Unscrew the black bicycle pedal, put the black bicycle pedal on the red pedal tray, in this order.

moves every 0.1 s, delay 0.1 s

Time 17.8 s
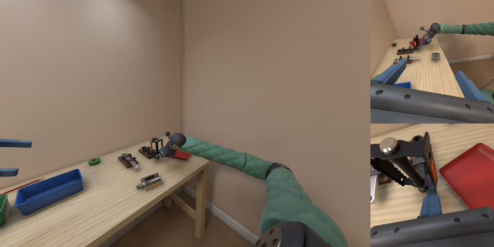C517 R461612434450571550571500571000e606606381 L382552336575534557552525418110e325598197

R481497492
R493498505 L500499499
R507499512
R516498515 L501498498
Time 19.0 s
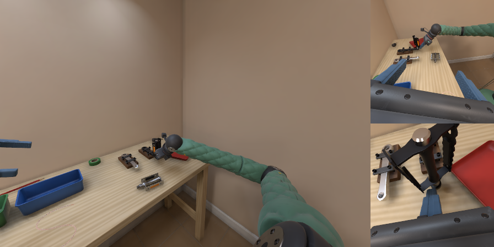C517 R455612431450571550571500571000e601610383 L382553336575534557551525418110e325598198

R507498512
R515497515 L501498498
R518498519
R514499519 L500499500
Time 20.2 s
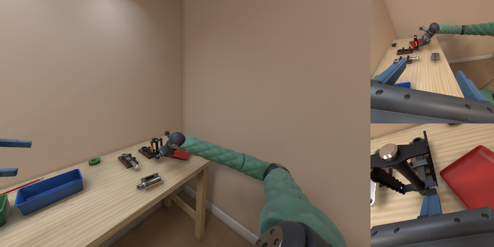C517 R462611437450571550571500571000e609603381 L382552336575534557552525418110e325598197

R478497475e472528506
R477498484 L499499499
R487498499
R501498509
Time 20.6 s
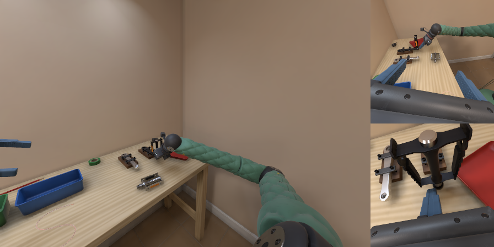C517 R455611431450571550571500571000e600610383 L382553336575534557552525418110e325598198

R512498513 L501498498
R518498516 L501498498
R518498519
R513500511
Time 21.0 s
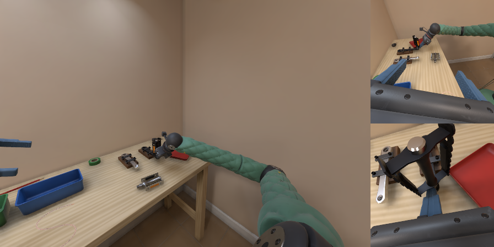C517 R460611436450571549570500571000e606605382 L382552336575534557552525418110e325598198

R508500496
R493498481e489514501
R479496474 L500497496
R477498483
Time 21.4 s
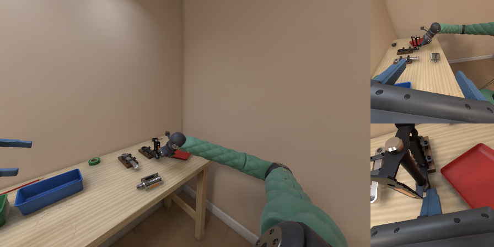C517 R459611433450571550570500571000e604608382 L382552336575534557551525418110e325598197

R486498499
R501498509 L500499499
R512498513
R518497515 L501498498
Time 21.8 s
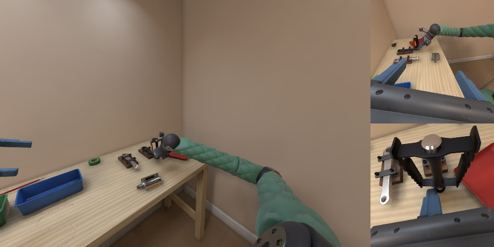C517 R456611433450571550570500571000e603608382 L382553336575534557552525418110e325598197

R518497518
R514499510
R508500495e504501497 L499500499
R493498480e489515501
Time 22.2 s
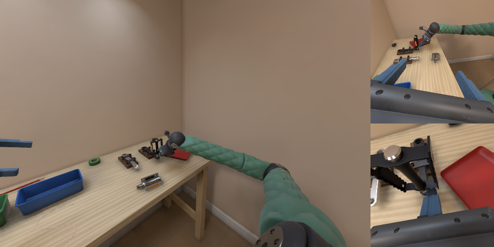C517 R462611437450571550571500571000e608603381 L382553336575534557552525418110e325598197

R478497473
R477498483
R486497499 L499498499
R501498509 L500498499
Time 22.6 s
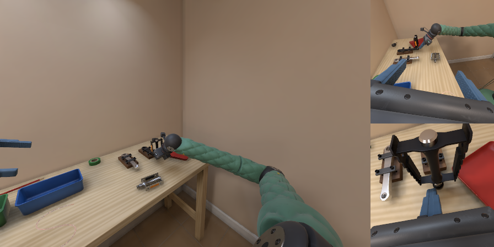C517 R455611431450571550571500571000e600610383 L382553336575534557551525418110e325598197

R512498514
R518497516 L501498498
R518498519
R513500511
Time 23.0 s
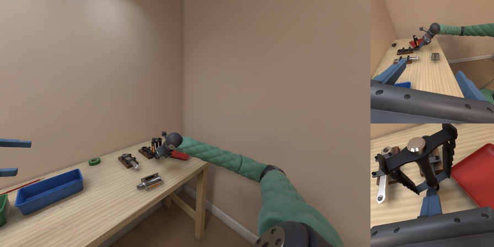C517 R460610436450571550570500571000e606605382 L382552336575534557552525418110e325598198

R508501496e504501497 L499500499
R493498480e489514501
R479496473e473525506
R478497484
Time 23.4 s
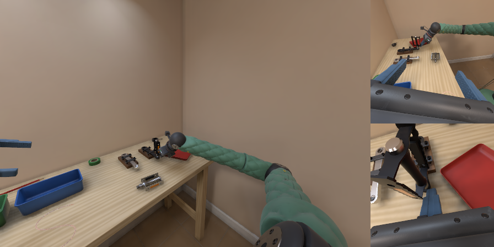C517 R458611432450571550571500571000e604608382 L382553336575534557551525418110e325598197

R486498499
R500498509
R512498513
R518497516 L501498498
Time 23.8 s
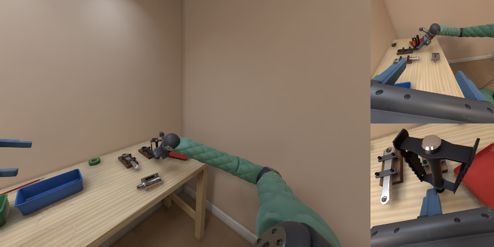C517 R456611432450571549570500571000e603609382 L382553336575534557552525418110e325598197

R517498520
R509500515
hold
L499499498
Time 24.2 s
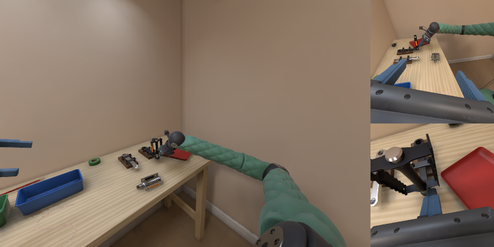C517 R461611439450571549570500571000e606605382 L382553336575534557552525418110e325598198

hold
hold
hold
R501499498
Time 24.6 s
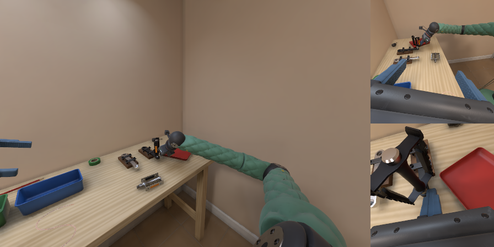C517 R461611439450571550571500571000e607604382 L382553336575534557551525418110e325598197

R504500495
R505499490
R493498480e488513502
R478498474e472528506
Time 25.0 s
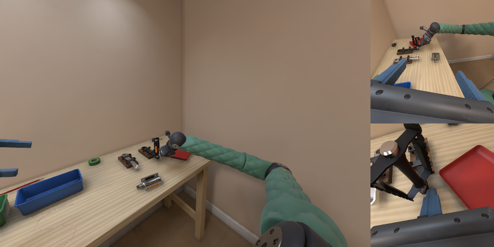C517 R461611434450571550571500571000e607604381 L382553336575534557551525418110e325598197

R476499484
R486498499
R501498509 L501498498
R513498513
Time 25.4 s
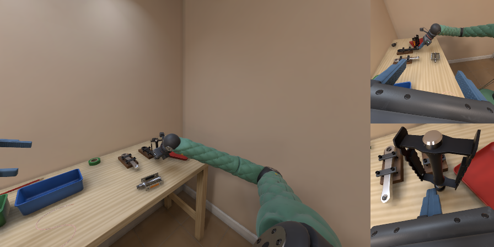C517 R455611432450571550571500571000e601610383 L382553336575534557552525418110e325598197

R518497515
R518498518 L500498499
R513500509
R508500495
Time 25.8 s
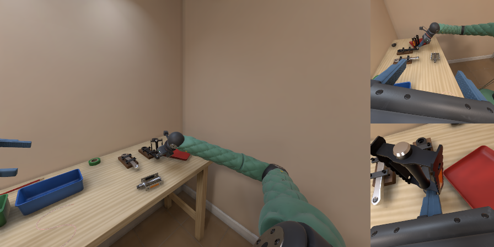C517 R461611438450571550570500571000e607604382 L382552336575534557552525418110e325598198

R494498481e489514501
R480497473 L501498497
R477498482
R486497498
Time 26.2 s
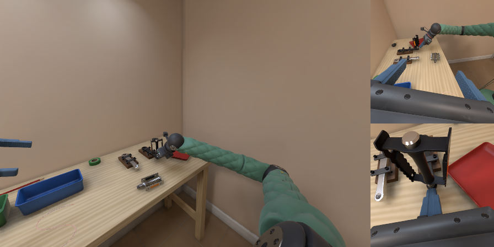C517 R456611431450571550571500571000e602610383 L382553336575534557551525418110e325598197

R500498509 L500499499
R512498514
R518498517
R518498519
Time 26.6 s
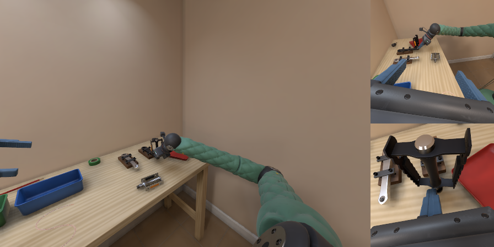C517 R458611434450571549570500571000e605606382 L382553336575534557552525418110e325598198

R513500511
R508500496e504501497
R492497480
R478496473
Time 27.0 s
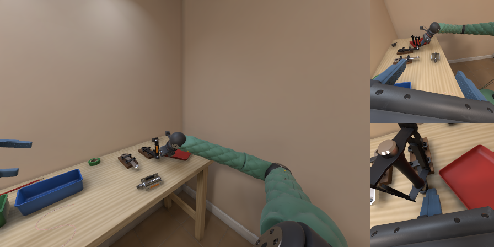C517 R461611434450571550571500571000e607605381 L382553336575534557551525418110e325598197

R478498483
R487498499 L499499499
R501498509 L500498499
R512498514
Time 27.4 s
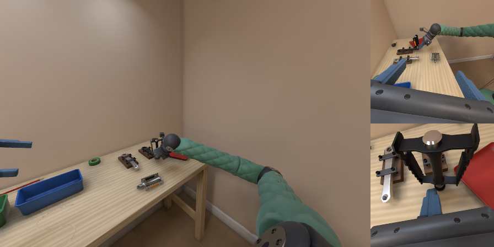C517 R454611431450571550571500571000e601610383 L382553336575534557551525418110e325598197

R518498517e510494497
R517498519
R513500511
R508500496
